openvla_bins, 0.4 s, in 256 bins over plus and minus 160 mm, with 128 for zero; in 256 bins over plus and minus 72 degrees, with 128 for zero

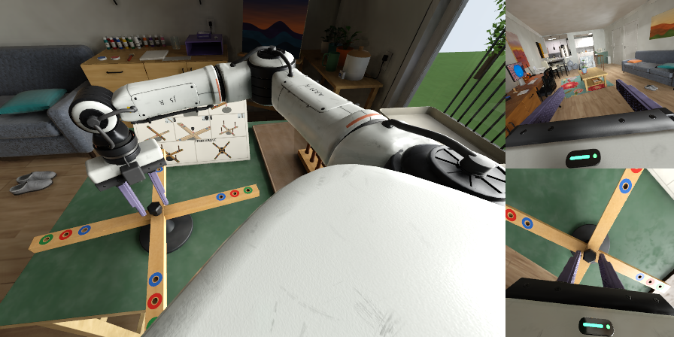R -252 91 503, 0 72 69, 81 -41 42, 44. L -321 567 -369, -98 -7 17, 17 -68 71, 128. Base. Head -55 44. Camera 540, 0 -72 -69

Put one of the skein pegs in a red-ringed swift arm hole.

171 98 122 132 135 136 73 128 128 128 128 128 128 255 128 128 128 128 128
